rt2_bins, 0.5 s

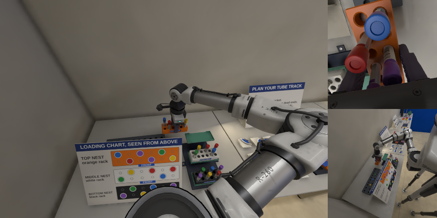R 658 -15 968, 0 2 -100, 97 22 0, 50. Base. Camera 253 8 1464, 74 7 -67, 9 -100 0

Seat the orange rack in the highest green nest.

0 110 41 129 127 127 126 161 128 128 128
